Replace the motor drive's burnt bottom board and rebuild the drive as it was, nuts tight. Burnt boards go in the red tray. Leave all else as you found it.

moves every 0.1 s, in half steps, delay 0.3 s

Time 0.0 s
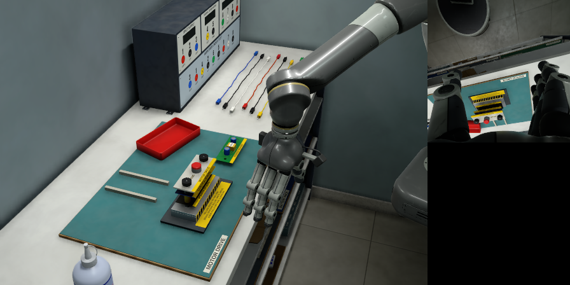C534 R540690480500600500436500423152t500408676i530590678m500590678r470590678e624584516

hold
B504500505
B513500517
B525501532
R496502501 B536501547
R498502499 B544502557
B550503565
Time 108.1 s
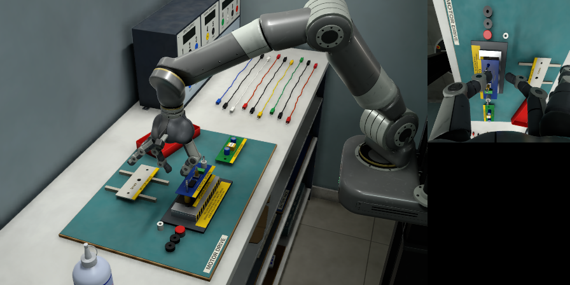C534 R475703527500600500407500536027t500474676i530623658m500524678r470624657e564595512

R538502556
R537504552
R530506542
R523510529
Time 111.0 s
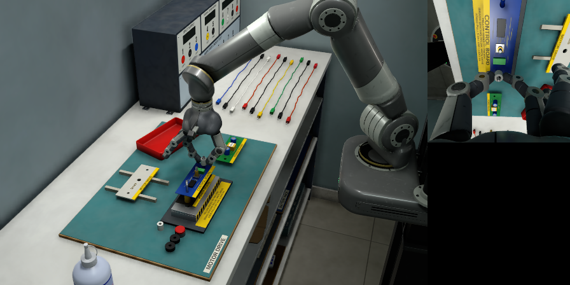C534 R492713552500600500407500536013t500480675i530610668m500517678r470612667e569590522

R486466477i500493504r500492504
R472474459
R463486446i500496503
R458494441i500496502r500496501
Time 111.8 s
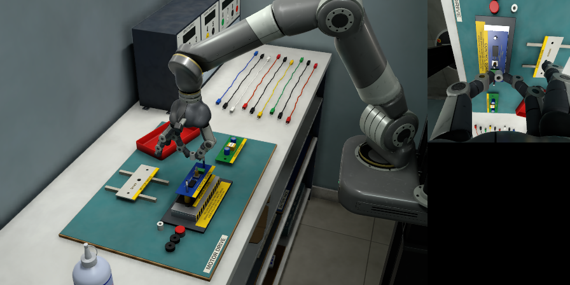C534 R482701537501600500407500536013t500480676i530595676m500517678r470595676e570590518

R443502414e464534459
R443506414e463538463
R447524421e461544468
R453546431e459548470
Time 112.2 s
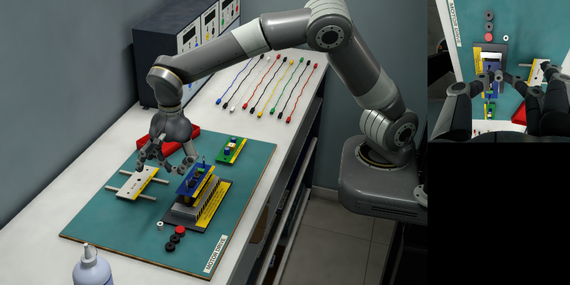C534 R471701520501600500407501536013t500480676i530594676m500517678r470594676e564595512

R466572451e461548475
R479592471
R491600489
R499600498
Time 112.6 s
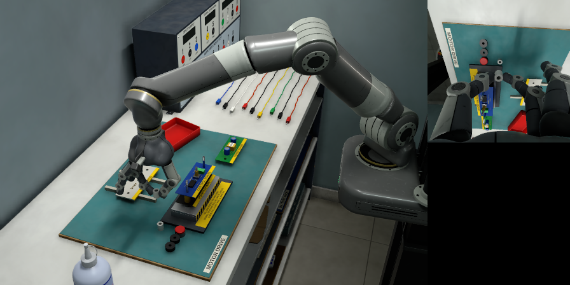C534 R460711502501600501407501536013t500480676i530595676m500517678r470594676e552608502

R501590502
R501570502
R501546502
R501524502
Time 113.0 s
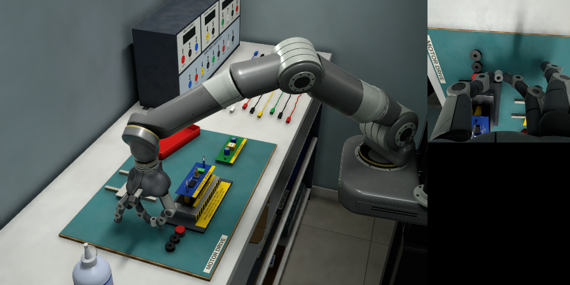C534 R458732500501600500407501536013t500480676i530594676m500517678r470594676e545617500

R501510502
hold
hold
hold
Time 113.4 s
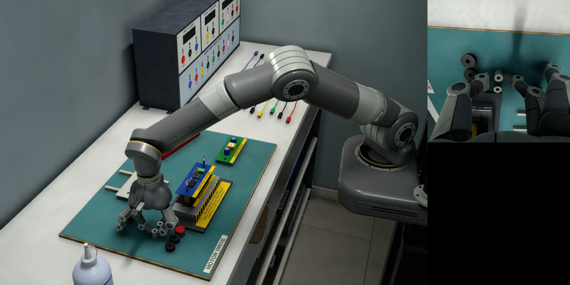C534 R459739501501600500407500536013t500480675i530594676m500517678r470594676e544620500

hold
R500498500t500504499m500495498
Rt500499500m500499500
R500498500t500498500m500501500
R500494500t500497500m500502500
R500482500t500496500m500504500
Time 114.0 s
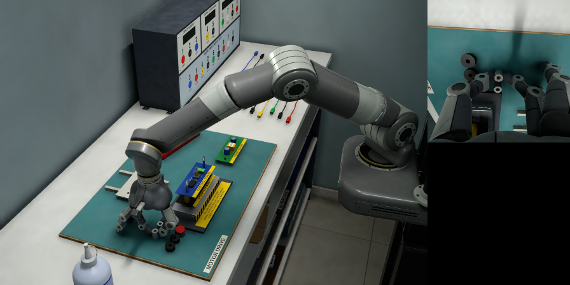C534 R459739501500600500407500536014t500480676i530594676m500517678r470594676e544620500

R500466500t500496500i500509496m500505500r500509496
R500440500i500517491r500519490
R499416502t500498500i500517490r500518490
R505404505i500516489r500516490
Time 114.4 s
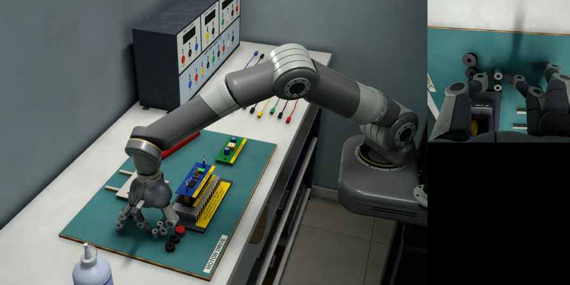C534 R459736500500600500407500536021t500477676i530595676m500520678r470594676e544619500

R509404511t500503500i500516488m500497500r500515489
R520410526t500503499i500511492m500496499r500510492e536458512
R533422545t500503500i500507494m500497500r500507494
R547450561t500502499i500501499m500497499r500502498
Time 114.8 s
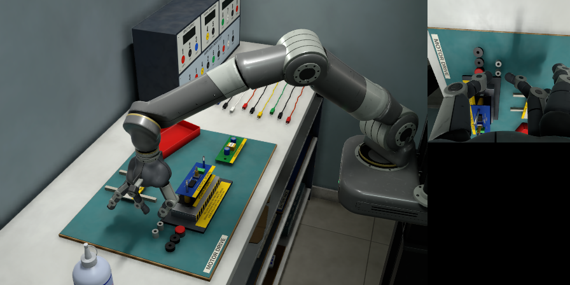C534 R459717501500600500407500536026t500474676i530615665m500523678r470615664e549611502

R556478576t500501500i500500499m500500501r500502499
R559494579t500502499i500502498m500497499r500500501
R560498577t500499500i500504496m500501500r500501500
R552500566t500500501m500501500
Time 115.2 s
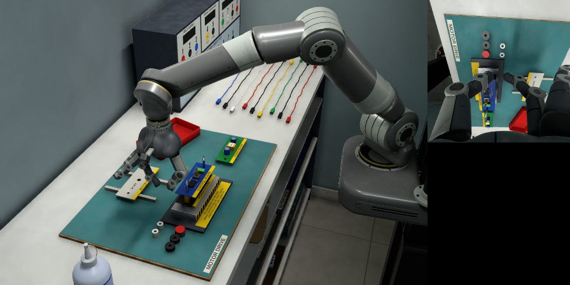C534 R469703515500600500407500536019t500478675i530620661m500520677r470624657e561598508

R542500557
R537502552
R535504545
R529506537
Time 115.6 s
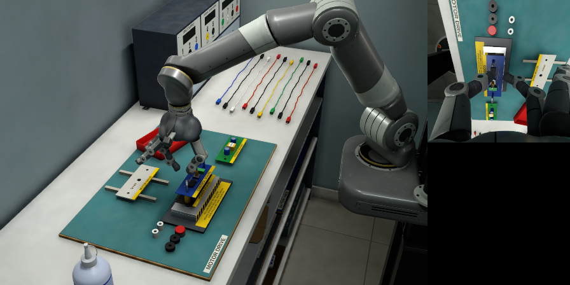C534 R479703528500600500407500536019t500477676i530620661m500520677r470624657e567592514

R522508527
R511506513
hold
R500500500
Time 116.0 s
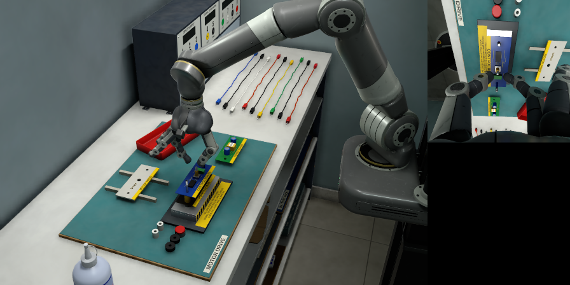C534 R487704538500600500407500536019t500478676i530619662m500520678r470624657e571589518

hold
hold
R500510500
R500522500
R500536500
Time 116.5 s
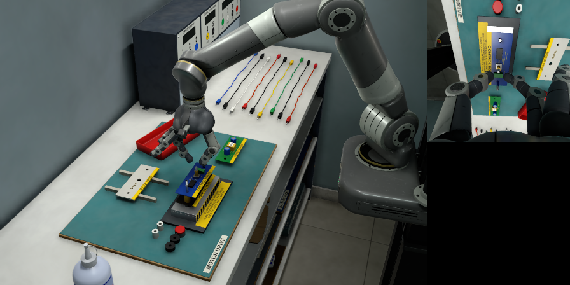C534 R487705539500600500407500536019t500478676i530619662m500520678r470625657e572589519

R499542502t500505500m500497501
R500536500t500506500m500496501
R500524500t500506500i500505495m500495500e490508491
R500512500t500506500m500494500
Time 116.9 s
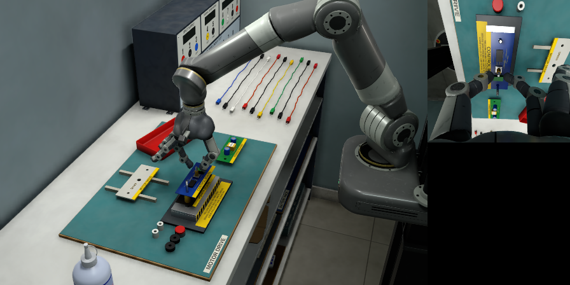C534 R487711539501600500407501536019t500478676i530619662m500520678r470625657e570590518

Rt500506500m500494500
R500500500t500501500m500494500
Rt500503499i500505496m500495498r500499501
Rt500506497i500502498m500491495r500494505
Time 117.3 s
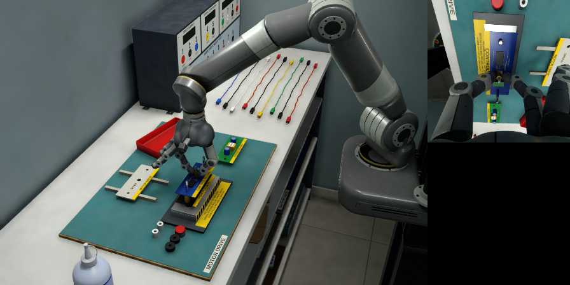C534 R487715539500600500407500536007t500484677i530619662m500515679r470625657e567592517

Rt500509496i500497502m500488494r500493506
R502498501i500493506m500489495r500492506
R502488501t500509496i500493505m500488495r500492506
R500474500i500496503r500492506
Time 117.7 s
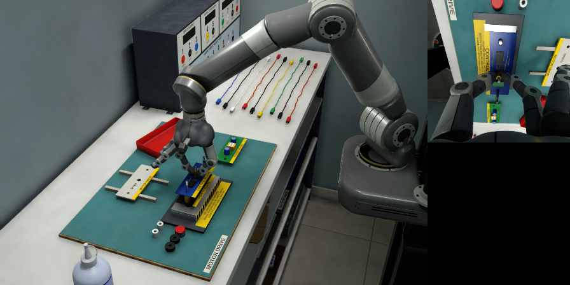C534 R487715539500600500407500536006t500485676i530618663m500514678r470620661e567592517

R500462500t500508497i500497502r500492505
R499458502i500495503r500492505
R499456502i500497502r500492505
R496456501i500497502r500492505
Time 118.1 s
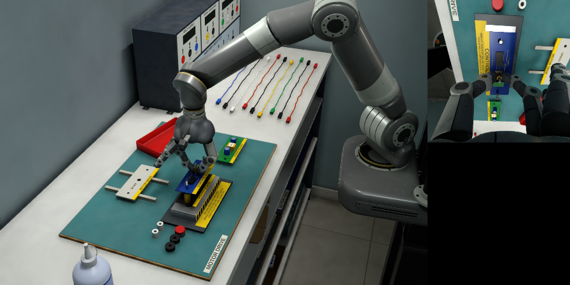C534 R487710539500600500407500536005t500486676i530611668m500514678r470611668e569590518

R476464512i500496502r500492505
R452474522i500498501m500487495r500493504
R438488530i500498501
R433496533i500497502
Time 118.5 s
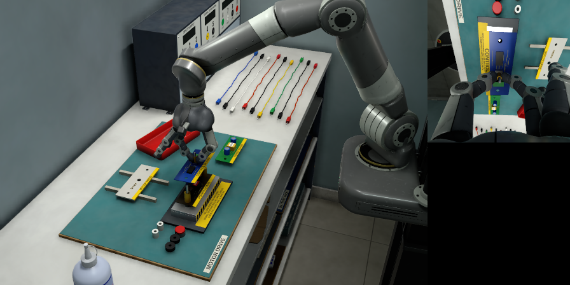C534 R485701540500600500407500536005t500485676i530606672m500514678r470601673e571589519

R425506537
R418520540
R428552536i500500499r500499500
R447580527
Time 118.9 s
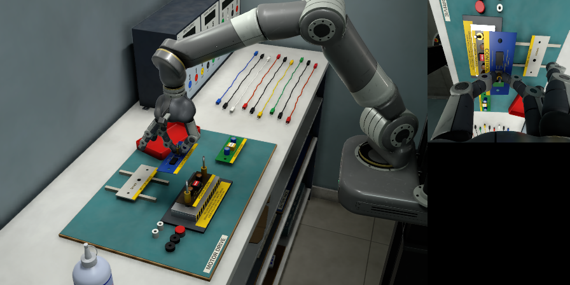C534 R472699546501600500407501536005t500485676i530603673m500514678r470597676e563594520

R471596515i500500499r500499500e454550502
R488602507i500496502r500498500
R498594501i500494503
R500578500
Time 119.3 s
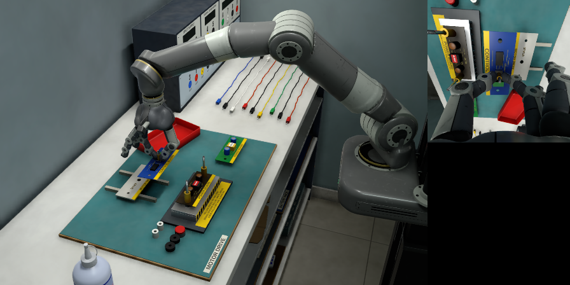C534 R458712553502600500407501536005t500485676i530601673m500514678r470596676e547608524

R502550501
R502526499
R502510501
hold
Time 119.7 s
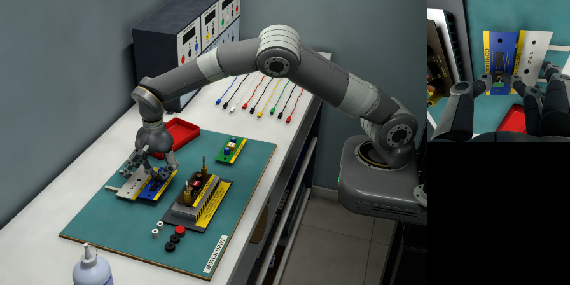C534 R457732553501600500407501536005t500485676i530596676m500514678r470594676e539618524

hold
hold
hold
Rt500504499m500493498
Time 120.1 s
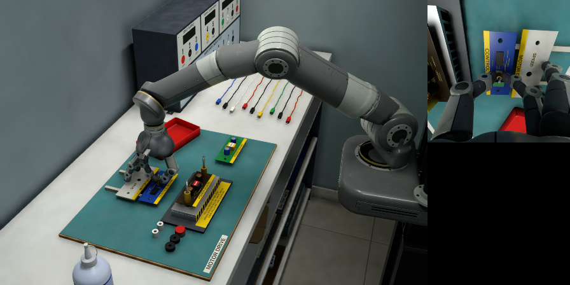C534 R457734553500600500407500536005t500485676i530596676m500514678r470594676e539618524

R500498500t500499500m500499500
R500496500t500499500m500501500
R500494500
R500484500t500499499m500501499
R500468500t500497499i500502499m500502499r500502499
R501442498t500489499i500514492m500510499r500514493
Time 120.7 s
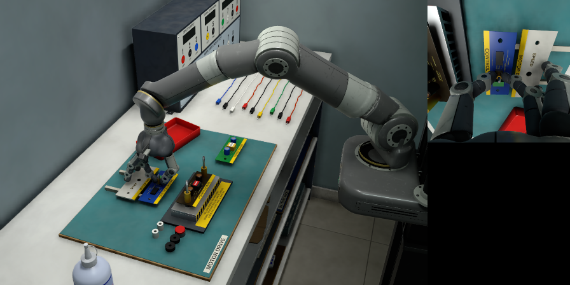C534 R457733553500600500407500536008t500484676i530596676m500515679r470594676e539617524

R503420497t500490500i500517490m500509500r500517491
R509408490t500493500i500516490r500521488
R517410478i500514490m500502500r500514490
R530426460i500512491r500512491
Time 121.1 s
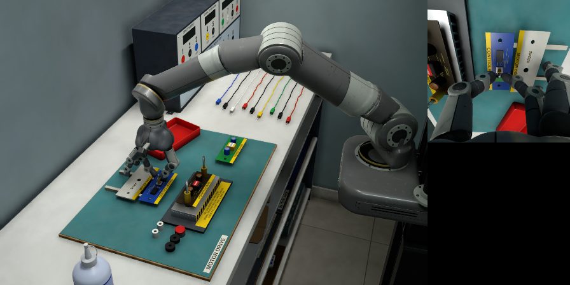C534 R457723553500600500407500536019t500478675i530603672m500520678r470601673e543612524

R542446445i500509493r500508493
R550470433i500505496r500506495e552458463
R553490430i500503498
R547500436
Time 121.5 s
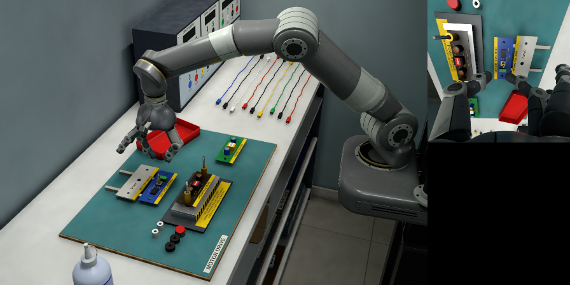C534 R461707548500600500407500536027t500474676i530619662m500524678r470618662e550604522

R540502447
R536502454
R533502455
R527506464
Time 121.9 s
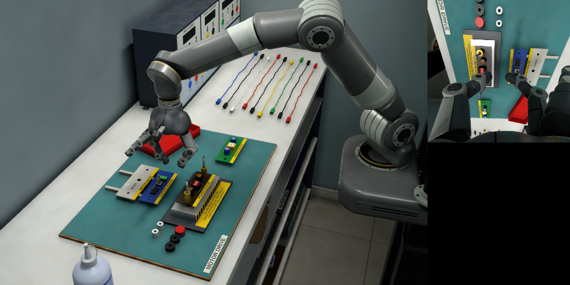C534 R473703532500600500407500536027t500474676i530625657m500524678r470624657e563595514

R520510474
R510506488
R503502497
hold
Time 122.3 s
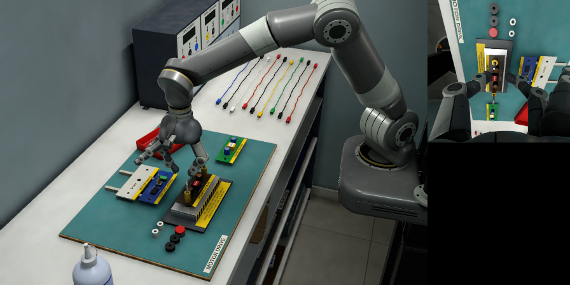C534 R479704524500600500407500536027t500474676i530625657m500524678r470624657e568592512

hold
hold
R499514502
R499530502500502500500
R500544500
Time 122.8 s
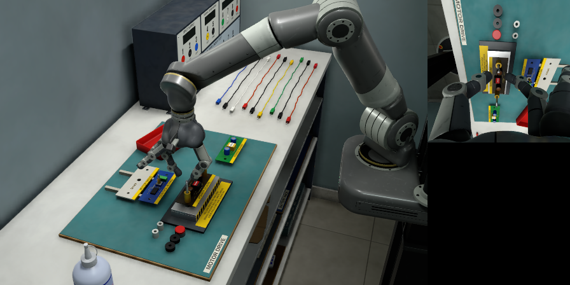C534 R481705522500600500407500536027t500474676i530625657m500524678r470624657e568592512

R500552500
R500556500
R500556500t500503500m500497500
R500546500499498502500t500507500m500494500
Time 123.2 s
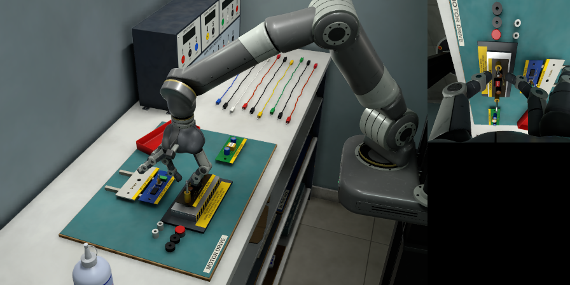C534 R481712522501600500407501537027t500474676i530625657m500524678r470624657e565595510

R502534501t500502499i500499501m500496499r500499501
R502516501t500502500i500500499m500498500r500501500
R500504500t500504500i500500499m500496500
R500500500500502500500t500503501i500501499m500497501
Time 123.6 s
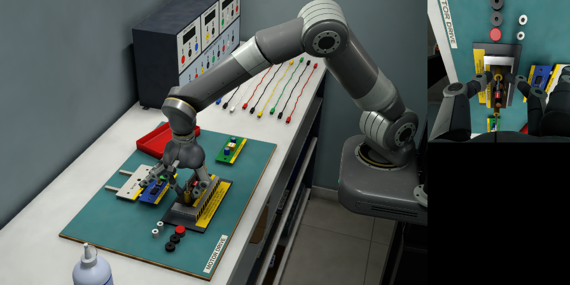C534 R480724522500600500407500536020t500477676i530625657m500521678r470624657e560598510

Rt500504501m500496501
Rt500500499i500500501m500498499
Rt500503498i500496504m500494497r500497503
Rt500506497i500493506m500490495r500493506
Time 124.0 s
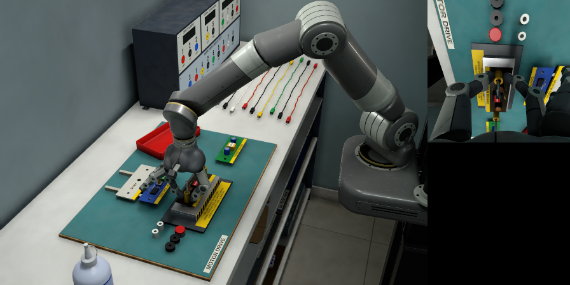C534 R481725522500600500407500537016t500479676i530625656m500518678r470625657e560598510

Ri500490508m500490496r500493506
R500496500t500507498i500491507r500492506
R500484500i500492506m500490497r500492506
R499468502i500492505r500492506
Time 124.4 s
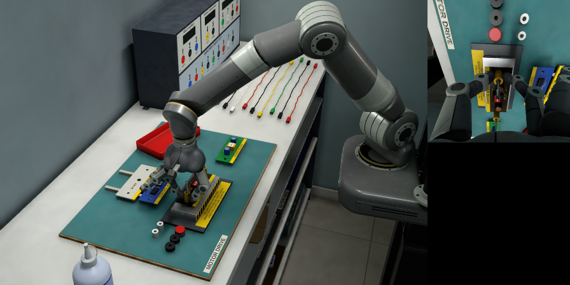C534 R481725522500600500407500537014t500480675i530620661m500517677r470621661e560598510

R499456502i500492505r500492505
R500450500i500492505r500492505
R500448500i500492505m500490496r500492505e521486500
R500448500i500492504r500492505e521488500
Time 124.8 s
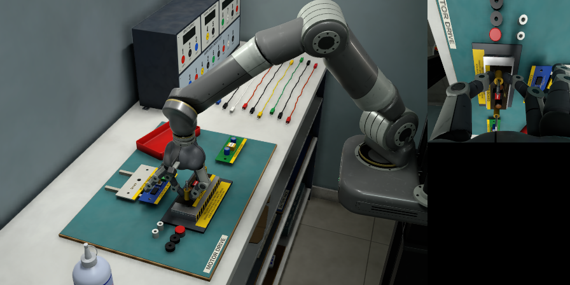C534 R481720522500600500407500537014t500480675i530609669m500517678r470612668e563596510

R500448500e520488503
R497450497
R483462481i500496502r500499500
R467474462
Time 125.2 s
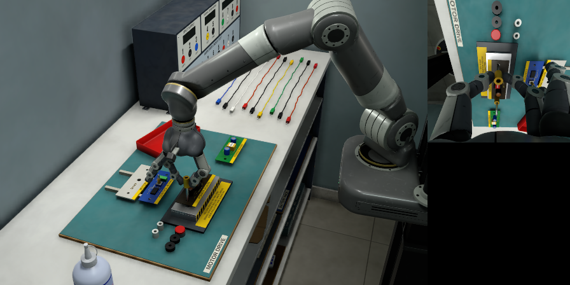C534 R481709522500600500407500537014t500480675i530600674m500517678r470602674e568593511

R458486449
R453496443r500497501
R446500439
R440504433
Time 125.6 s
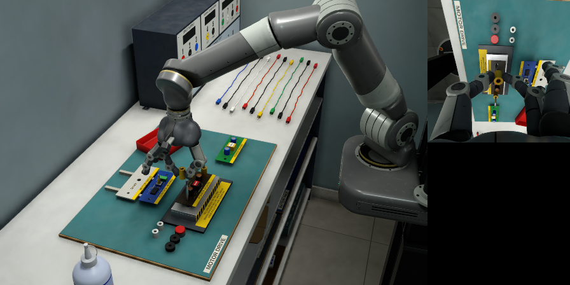C534 R476701517500600500407500537014t500480675i530596676m500517678r470599674e566595509

R439522429r500497501
R443544434
R459570453
R475592472
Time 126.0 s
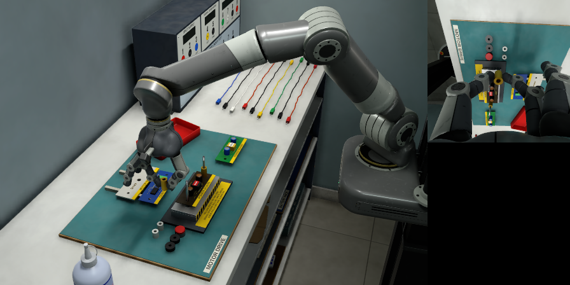C534 R463701502500600500407500537014t500480675i530595676m500517678r470597675e556605503

R489602489
R496602499e477538485
R499588502e481532486
R501570502
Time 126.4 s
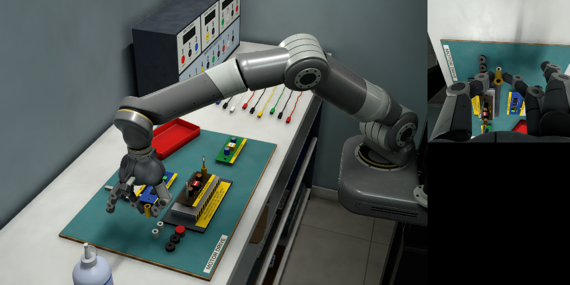C534 R455718493501600501407501537014t500480675i530595676m500517678r470594676e547617498

R503546503
R501526502
R500508500
hold
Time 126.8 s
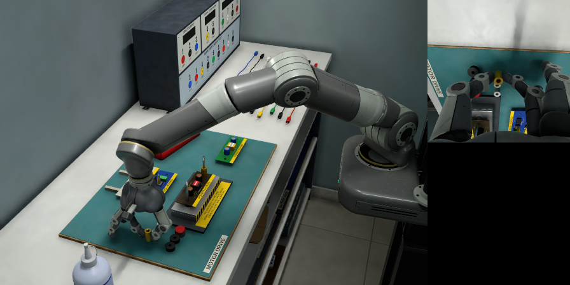C534 R455737493501600500407501537014t500480675i530595676m500517678r470594676e543623496

hold
hold
hold
Rt500503499m500495498
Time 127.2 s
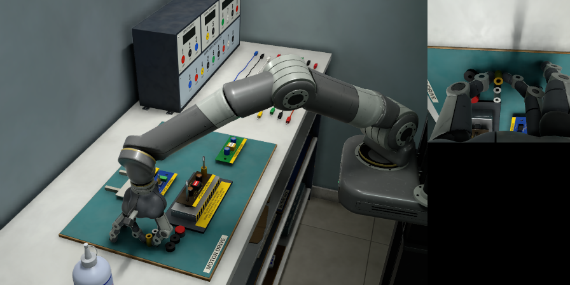C534 R455739493500600500407500537013t500480675i530595676m500517678r470594676e543624496

Rt500500499m500499500
R500496500t500498500m500501500
R500494500t500497500m500503500
R500482500t500496500m500504500
R501466502t500496500m500504500
R501440502i500511494m500504500r500511494
R502418501i500517491r500520489
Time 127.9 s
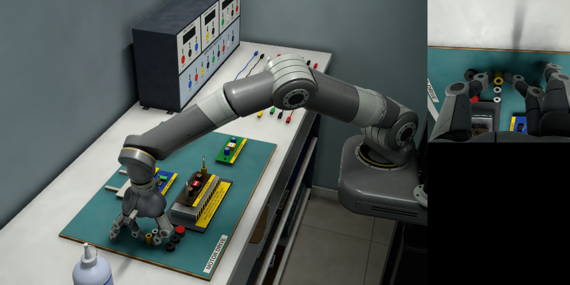C534 R455738492500600500407500537017t500478675i530595676m500519678r470594676e543623496

R503404505i500523486m500502500r500520488
R509404513i500516489r500518488
R519410530i500510492r500512491
R528424547i500505496r500508493
